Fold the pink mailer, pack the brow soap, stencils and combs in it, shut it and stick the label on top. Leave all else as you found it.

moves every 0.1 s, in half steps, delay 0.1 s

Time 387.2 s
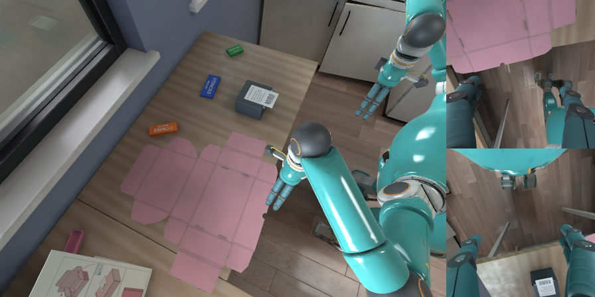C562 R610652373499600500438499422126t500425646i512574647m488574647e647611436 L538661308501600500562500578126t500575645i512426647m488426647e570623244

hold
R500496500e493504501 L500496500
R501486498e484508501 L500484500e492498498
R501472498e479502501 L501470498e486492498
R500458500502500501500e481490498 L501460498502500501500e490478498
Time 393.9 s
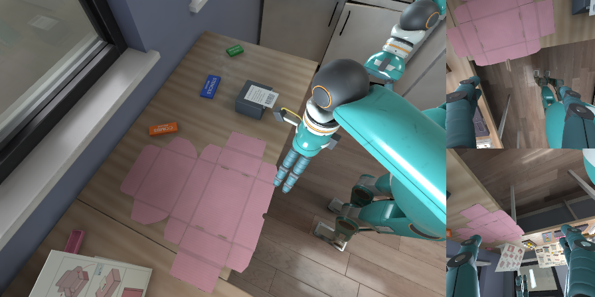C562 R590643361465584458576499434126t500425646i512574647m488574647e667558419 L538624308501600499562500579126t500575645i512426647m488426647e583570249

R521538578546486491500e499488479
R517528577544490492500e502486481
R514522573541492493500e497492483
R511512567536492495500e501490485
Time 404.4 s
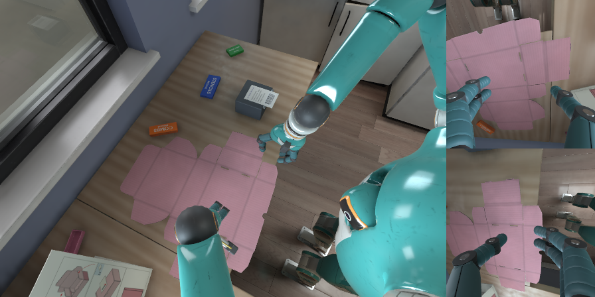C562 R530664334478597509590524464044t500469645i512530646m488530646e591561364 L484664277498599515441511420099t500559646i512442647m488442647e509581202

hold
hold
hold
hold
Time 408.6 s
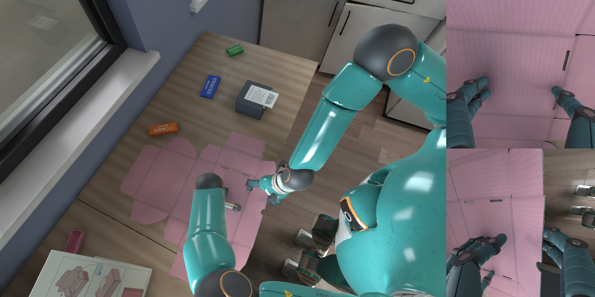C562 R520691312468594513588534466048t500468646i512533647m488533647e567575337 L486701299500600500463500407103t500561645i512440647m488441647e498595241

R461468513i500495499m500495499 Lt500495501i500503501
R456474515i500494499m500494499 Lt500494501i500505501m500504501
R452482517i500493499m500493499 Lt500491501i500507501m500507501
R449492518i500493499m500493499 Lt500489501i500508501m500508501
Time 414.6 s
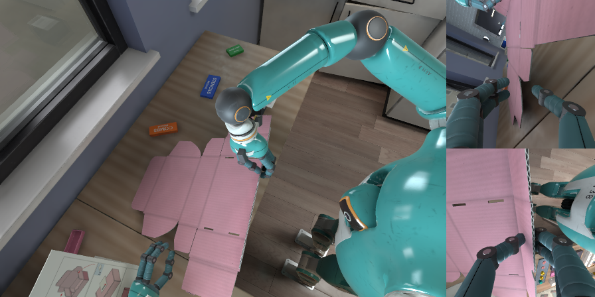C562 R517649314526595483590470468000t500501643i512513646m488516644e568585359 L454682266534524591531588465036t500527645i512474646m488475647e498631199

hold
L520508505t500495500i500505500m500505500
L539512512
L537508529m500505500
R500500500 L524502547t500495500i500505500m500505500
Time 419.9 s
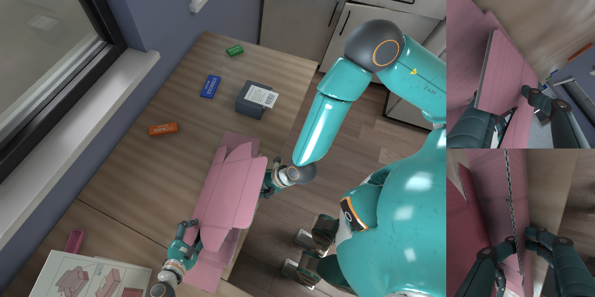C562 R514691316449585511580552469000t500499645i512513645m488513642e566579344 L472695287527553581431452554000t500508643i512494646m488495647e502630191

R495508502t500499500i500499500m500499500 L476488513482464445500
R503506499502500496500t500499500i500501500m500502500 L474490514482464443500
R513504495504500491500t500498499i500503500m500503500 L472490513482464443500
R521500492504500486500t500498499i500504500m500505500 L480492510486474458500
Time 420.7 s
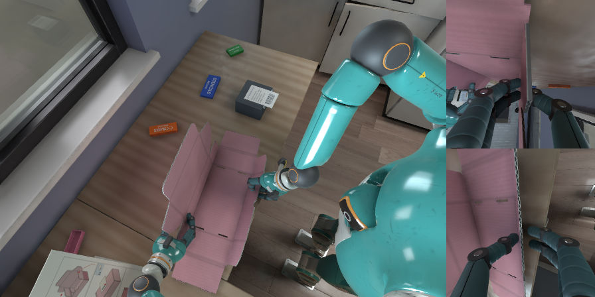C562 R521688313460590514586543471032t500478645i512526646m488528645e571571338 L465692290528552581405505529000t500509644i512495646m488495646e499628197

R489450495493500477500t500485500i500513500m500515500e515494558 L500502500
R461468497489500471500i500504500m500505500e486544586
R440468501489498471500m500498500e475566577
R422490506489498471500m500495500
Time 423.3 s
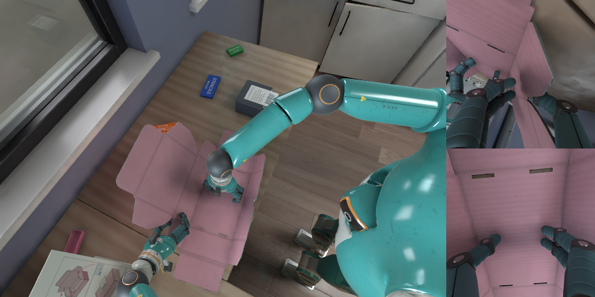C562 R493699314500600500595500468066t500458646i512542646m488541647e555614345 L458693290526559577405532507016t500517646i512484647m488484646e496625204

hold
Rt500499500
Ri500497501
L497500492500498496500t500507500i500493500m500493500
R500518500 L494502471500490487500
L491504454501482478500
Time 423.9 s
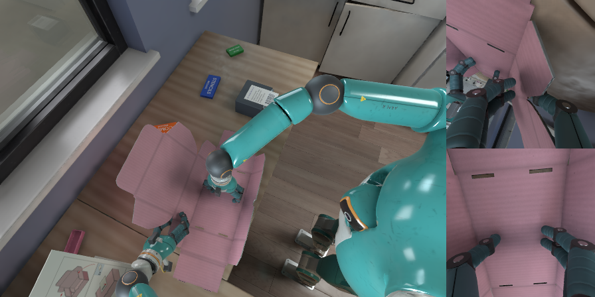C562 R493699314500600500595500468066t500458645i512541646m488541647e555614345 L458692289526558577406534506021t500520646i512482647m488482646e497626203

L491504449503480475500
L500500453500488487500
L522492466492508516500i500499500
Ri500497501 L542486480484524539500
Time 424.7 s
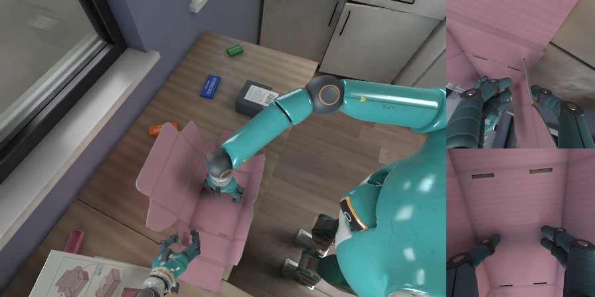C562 R493699314501600500595499469066t500458645i512541647m488541647e555614345 L467690277519572567402516511031t500525646i512477647m488477646e503614190

Ri500496501 L541508545472524527500e483462545
L530514554470518521500
R500520500 L515520562467510518500t500499500m500501500
L497524558471504515500t500499500
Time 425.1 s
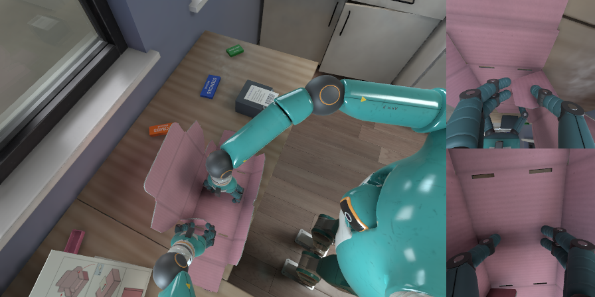C562 R493699314500600500595500468066t500458646i512541647m488541647e555614345 L476692285512587548404498527031t500524645i512476647m488477647e501606198

L483524550477500511500
L481522535483498508500t500500501
L489512519
Rt500499500 L495504506t500501501
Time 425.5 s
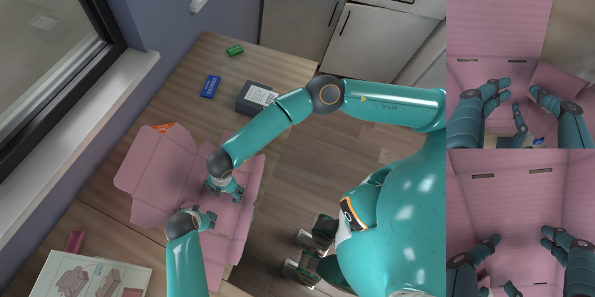C562 R493699314500600500595500468066t500458646i512541647m488541647e555614345 L474697295503595531404494529029t500523645i512477647m488477647e495603216

hold
L499496493504500497500t500502500
L507482470514502493500
L505466452524500487500
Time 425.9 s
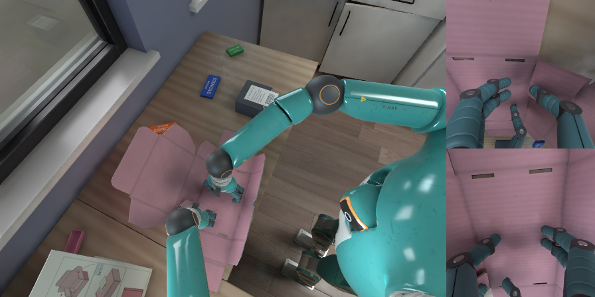C562 R493699314500600500595500468066t500458646i512541647m488541647e555614345 L474696294505594533404494529030t500523646i512477647m488477647e496604211

L484452440532496484500
Ri500496501 L462440449530494483500t500506500i500495500m500495500
L443426476521494488500t500505500
L444428496511496492500i500496500
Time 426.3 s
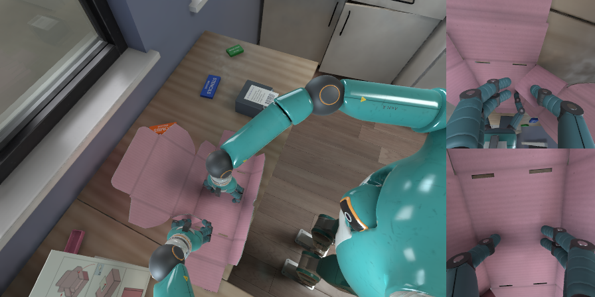C562 R493699314500600500595500468066t500458646i512541647m488541647e555614345 L470684284513584552403499525035t500527646i512475647m488475647e502606196

L468460503504498495500
hold
hold
hold
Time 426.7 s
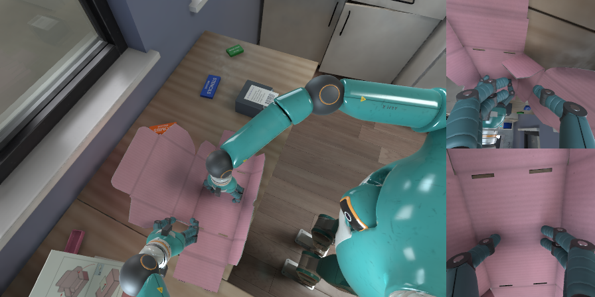C562 R493699314500600500595500468066t500458646i512541647m488541647e555614345 L465676284514582555403501524040t500529646i512472647m488472647e501605196

hold
L495504502
hold
L497504501
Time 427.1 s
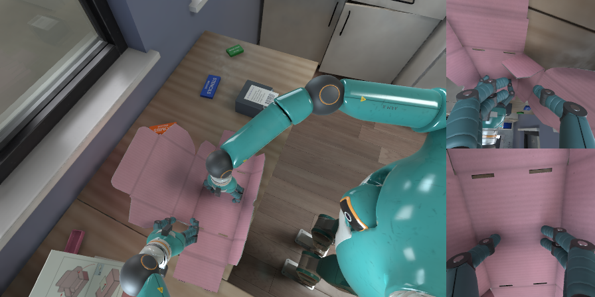C562 R493699314500600500595500468066t500458646i512541647m488541647e555614345 L464676284514582555403501523040t500529646i512472647m488472647e501605197

hold
Ri500495501
Rt500500499 L500502500
Rt500500499 L528506487502502501500
Rt500501500 L564510468504504500500
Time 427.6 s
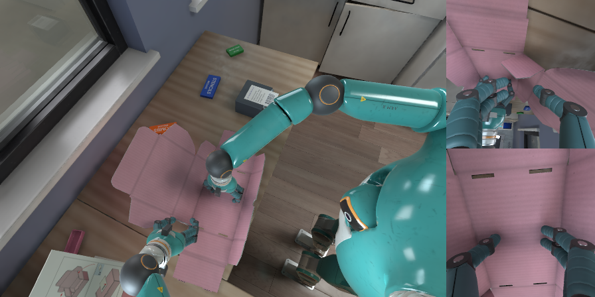C562 R493699314501600500595499468066t500458645i512541646m488541647e555614345 L465677284514582555403501524040t500529646i512472647m488472647e502605195

Rt500500501 L586514454506506501500e545484433
L590514454506508501500
L591512456506508501500
L588516457504506500500
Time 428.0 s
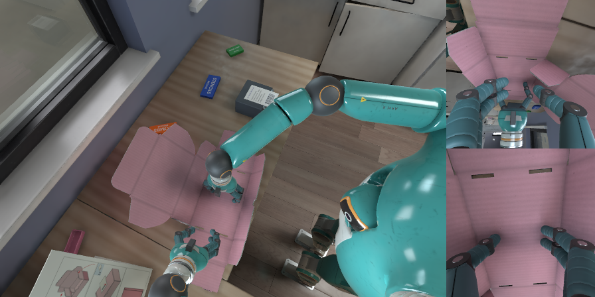C562 R493699314501600500595499468066t500458645i512541647m488541647e555614345 L484679274516580558404498528040t500529646i512472647m488472647e512603180

L587516455504506500500
L589514456507508499500
L589514456507508499500
Rm500500501 L588514457506506501500
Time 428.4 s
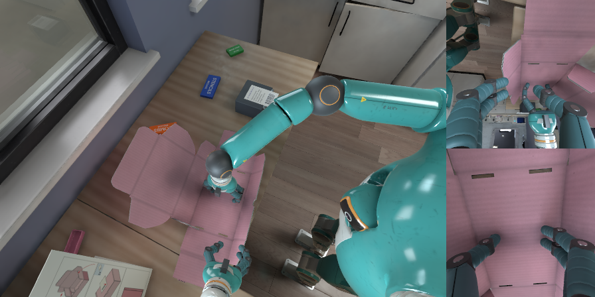C562 R493699314500600500595500468066t500458645i512541647m488541647e555614345 L504681265518577561405497532040t500529646i512472647m488472647e525602168

L579522459504504502500
L566534467502502505500
Rt500501500 L530552483500498509500
L490568502496490514500
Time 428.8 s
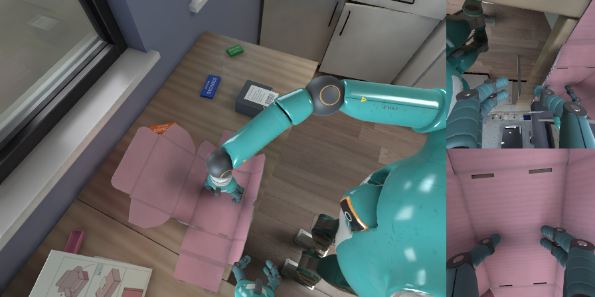C562 R493699314501600500595499468066t500457646i512541647m488541647e555614345 L520687257517576563406492534040t500529646i512472647m488472647e533601163

Rm500501500 L473562510494490513500
L482532509497494507500
hold
hold
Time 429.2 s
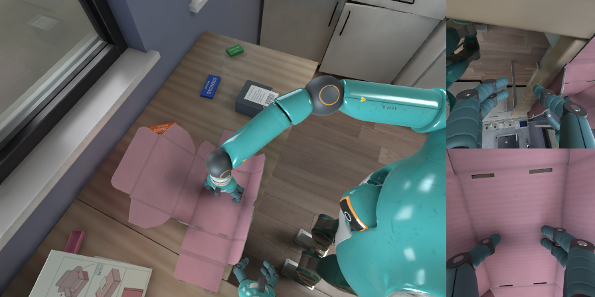C562 R493699314501600500595499468066t500458645i512541647m488541647e555614345 L517697258508578562405486529040t500529646i512472647m488472647e527603166

L498500499
Ri500495500
hold
L498500499
hold
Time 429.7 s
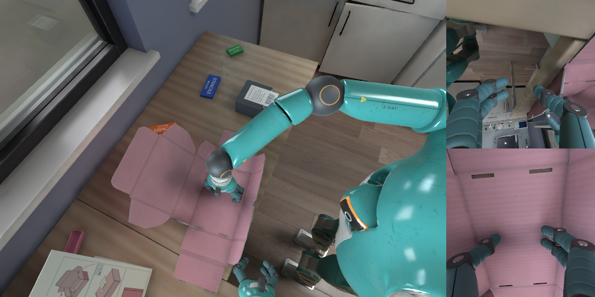C562 R493699314500600500595500468066t500458645i512541646m488541646e555614345 L517696258507578562405486529040t500529646i512472647m488472647e528603166

Rt500501501
hold
hold
L479502501503500508500
L459504503505498518500
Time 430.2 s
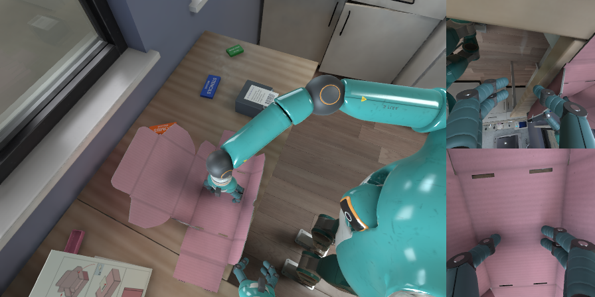C562 R493699314500600500595500468066t500458646i512542646m488541646e555614345 L515696258505578563406483529040t500529646i512472647m488472647e528603166

Ri500494501 L445498509503498521500
L440492516501498522500
L445494523499498522500
L453498529497496521500t500502500i500499500m500499500
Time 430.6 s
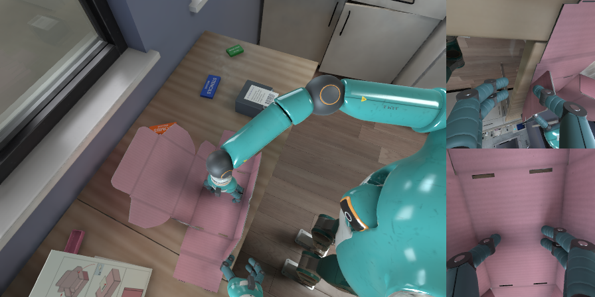C562 R493699314500600500595500468066t500458646i512542646m488541647e555614345 L504696261492577564409468527040t500529645i512472647m488472647e525604168

L469500534492496521500t500506500i500495500m500496500
L480496537485492522500t500507500
Rt500500499 L491488542478490518500t500509500i500494500m500494500
L505480546470492508500t500508500
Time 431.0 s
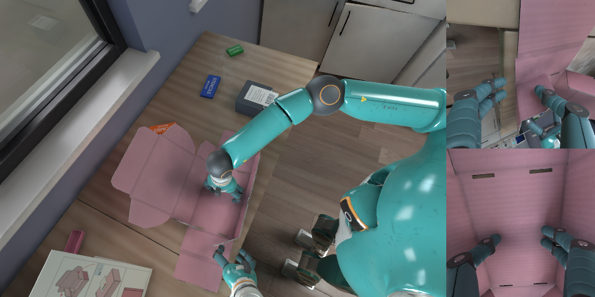C562 R493699314500600500595500468066t500458646i512542646m488541647e555614345 L499695269478581555414458528049t500534645i512468647m488468647e517608173

Ri500493501m500500501 L518478546461492497500t500497500i500505500m500505500
L526482543455486497500t500496500i500505500m500505500
L529488538460484501500i500505500m500505500
L525494532477490502500t500495500i500506500m500505500
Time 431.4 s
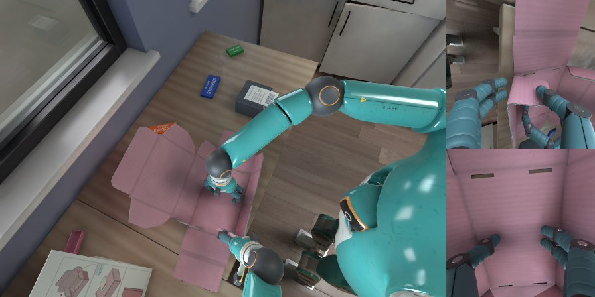C562 R493699314501600500595499468066t500458645i512541647m488541647e555614345 L504691277474593527411466531045t500533645i512471647m488471647e502610193

Rt500501501 L521500525490496502500t500495500m500505500
L519504520494498499500t500495500i500506500m500505500
L514504518494498499500t500501500i500506500m500505500
L510506516497498501500t500502500i500506500m500505500
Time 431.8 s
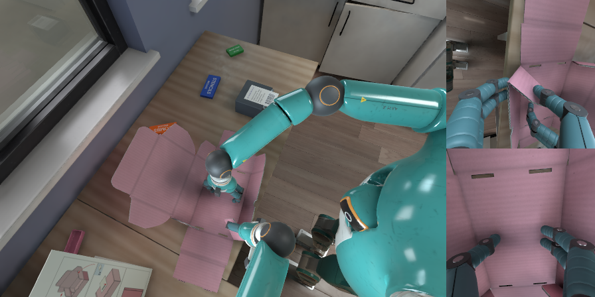C562 R493699314501600500595499468066t500458645i512541647m488541647e555614345 L508691281472594521411467530035t500529645i512477647m488476647e497612204

L507508514501498503500t500502500i500506500m500505500
L505506509501500503500i500506500m500505500
Rm500501499 L504506506499500502500i500506500m500505500
Ri500494500 L501504507i500506500m500505500
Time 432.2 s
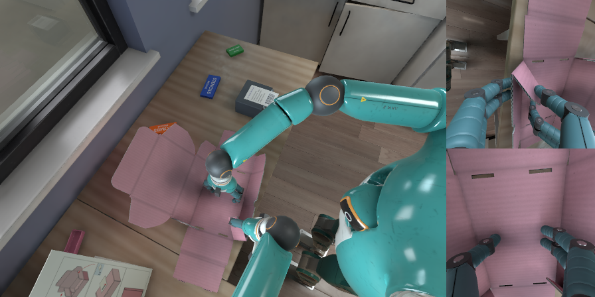C562 R493699314501600500595499468066t500458646i512541647m488541647e555614345 L510692283470593520411465530031t500531645i512484647m488482647e496614208

Rm500501500 L501504507i500506500m500505500
L501504507i500503500m500505500
L499504506497500501500i500500499m500505500
Rm500499500 L498504504m500506500
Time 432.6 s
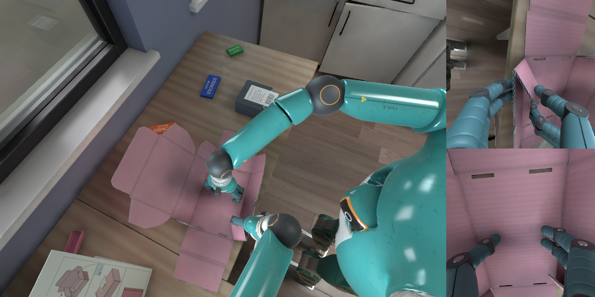C562 R493699314500600500595500468067t500458646i512541646m488541646e555614345 L511692285470593520411465530027t500531645i512487647m488487647e495615210

L498504504500500500500m500506499
Lt500491498i500508498m500506497
Lt500483496i500513496m500510495
Lt500483495i500513495
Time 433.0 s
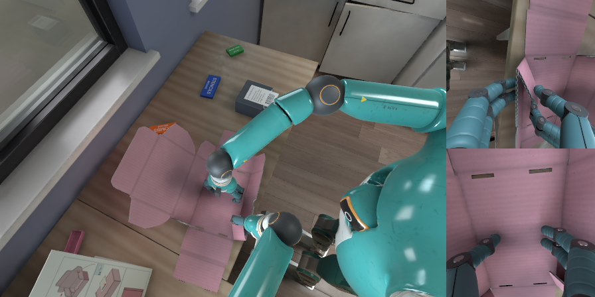C562 R493699314500600500595500468067t500458646i512541646m488541646e555614345 L511693285469593520411465530016t500525644i512492645m488492646e495615211

Lt500487496i500511496m500511495
Rm500499501 Lt500491496i500511495m500510495
L497500501t500488495i500512494m500512494
Lm500511495
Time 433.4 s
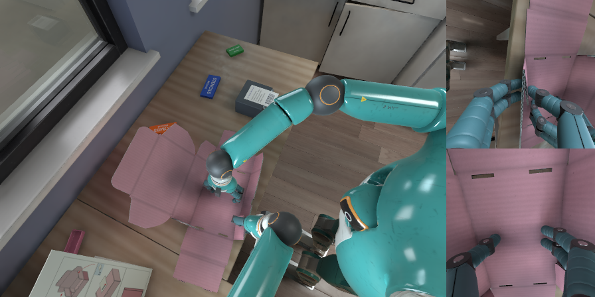C562 R493699314500600500595500468067t500458646i512541646m488541647e555614345 L511693285469593520411465530004t500518642i512497644m488497644e495615211

Ri500493501 Lt500485495i500514494m500513495
L499498502t500492497i500508497m500507497
L502496501496500498500t500499500i500501500m500500499
L502494501t500501499i500498499m500498499
Rm500498500 Lt500502499i500497499m500497499
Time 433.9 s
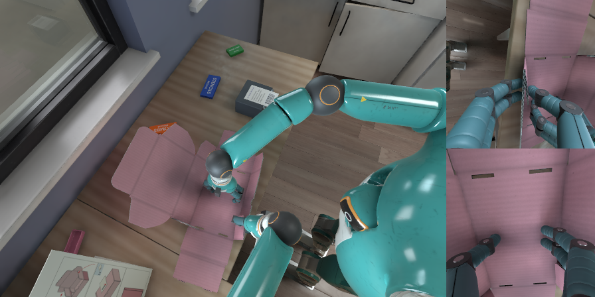C562 R493699314500600500595500468066t500458646i512541647m488541647e555614345 L511692285470594519411465530005t500519643i512497645m488497644e495615211

Lt500503500i500496500m500496500
Rt500501500 Lt500508501i500488501m500488501
L504488497494498495500t500521502i500475502m500475502
L516460494484496486500t500526502i500475502m500475502
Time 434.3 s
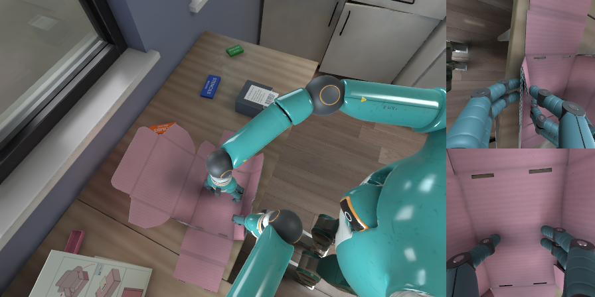C562 R493699314500600500595500468066t500458646i512541647m488541647e555614345 L511691285470594518411466530019t500525643i512489645m488489644e495613212

L518440491482496478500t500516501i500488501m500487501e506446501
L499438484493498472500t500511501i500488501m500488501
L467448476512500466500t500510500i500484500m500484500
L434462467533502462500t500517500i500476500m500476500
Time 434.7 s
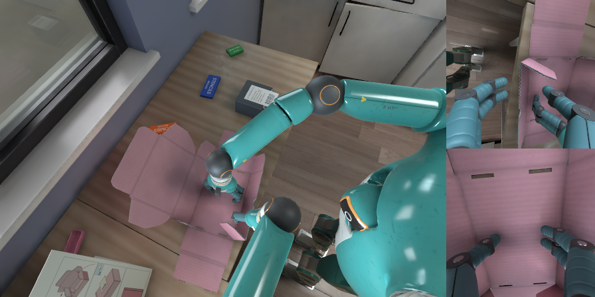C562 R493699314500600500595499468066t500458645i512541647m488541647e555614345 L513679282486599510406484531061t500547645i512468647m488468646e499604203

L413474464548504463500t500523500i500473500m500473500
Rt500502500 L409486459551506466500t500519501i500474500m500472500
L413500459551508471500t500511501i500480500m500477500
Re498508504 L421516456551512475500t500506500i500486500e534528452
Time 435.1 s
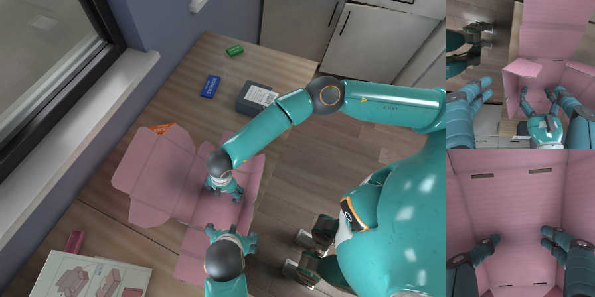C562 R493699314501600500595499468066t500457645i512541647m488541647e555614345 L496674275513590542405500530117t500570646i512437647m488436647e512606179

Ri500494501 L425526454551514480500t500505499i500492499e516544470
L424532449553516481500t500503499e496560489
L425532452555514482500e485572504
L451524468538508489500
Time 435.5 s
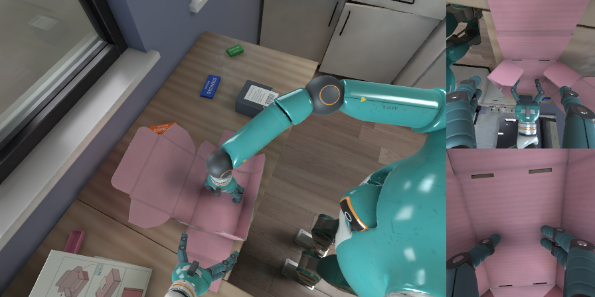C562 R493699314501600500595499468066t500458645i512541647m488541647e555614345 L480679265531564570408502539126t500575645i512427647m488426647e512618176

hold
Ri500494500 L497502501502502501500
hold
hold
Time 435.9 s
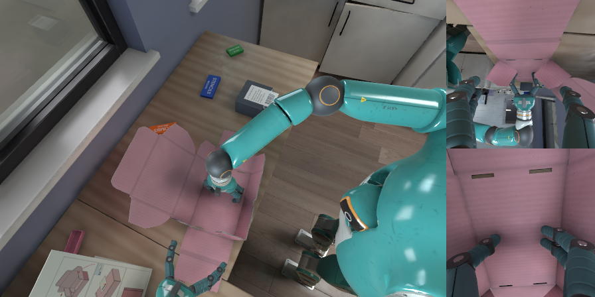C562 R493699314501600500595499468066t500458645i512541647m488541647e555614345 L476681262535554576409500542126t500575645i512426646m488426647e511621177

hold
Lt500504498i500496498m500496498
Lt500512492i500487493m500487493
Lt500521486i500478487m500477487
Ri500494501 Lt500522483i500476485m500476484
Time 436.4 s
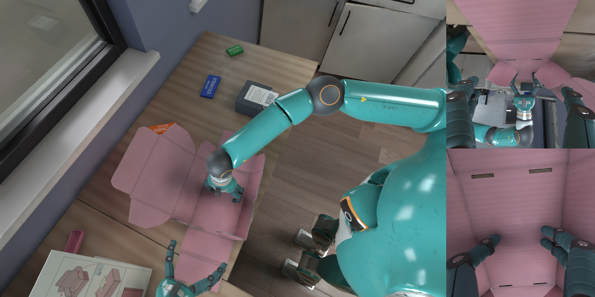C562 R493699314500600500595500468066t500458645i512541646m488541646e555614345 L476681262535555576409500542126t500579643i512423645m488423645e511621177

Rt500502501 Lt500517486i500482487m500482487
Rm500499500 Lt500509492
hold
Rt500502500 Li500498499
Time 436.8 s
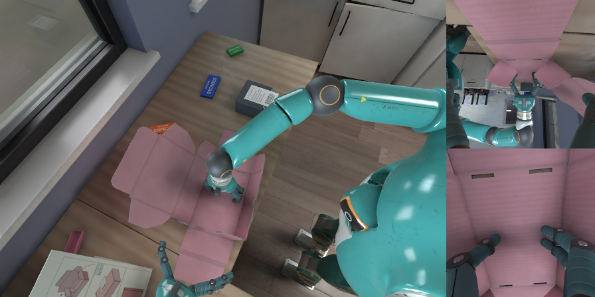C562 R493699314500600500595500468066t500458646i512541647m488541647e555614345 L476681262535555576409500542126t500602626i512400630m488398629e511621177

L496506503
L489536519499502493500
L480570539498504486500
L482576553497506483500
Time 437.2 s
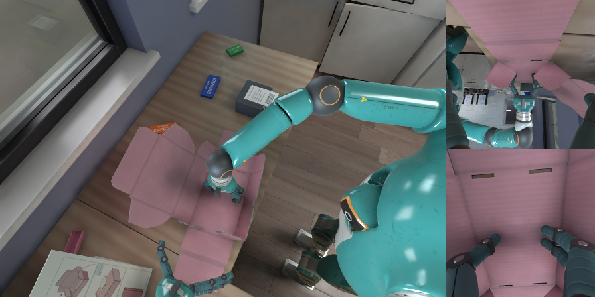C562 R493699314500600500595500468066t500458646i512541646m488541646e555614345 L475686265538554575410503543126t500602626i512397628m488398629e507628182

L490560559496506485500
L504534562495502487500
L517514559495500491500
Ri500493501 L526502543499500502500
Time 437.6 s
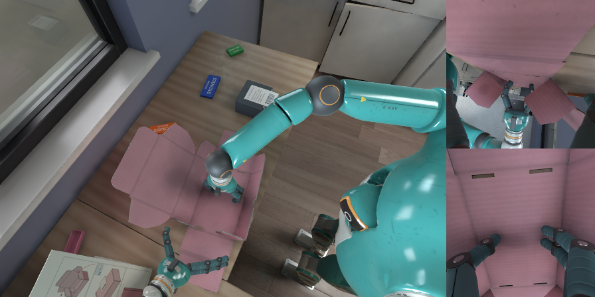C562 R493699314500600500595500468066t500458645i512541646m488541646e555614345 L475696277546552573412514545126t500602626i512397629m488398629e502636193

L534502527504500515500
Rm500500501 L539502507509498528500
L544500496511498538500
L539500503510488531500
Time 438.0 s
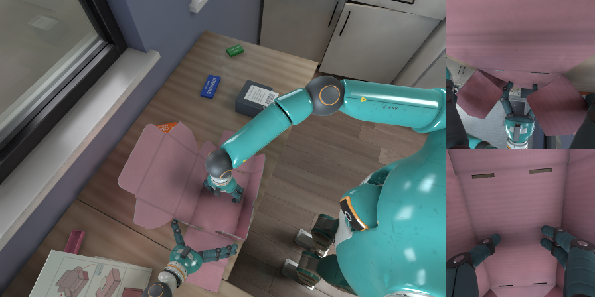C562 R493699314500600500595500468066t500458645i512542647m488541647e555614345 L482697282537555575411500545126t500603625i512397629m488398629e506632185

L526500519509476519500i500504503m500504503
L511502518504480506500i500514508m500513508
Rt500501500 L502500510501492498500i500513508m500513508
L496500505500498496500i500511506m500498499
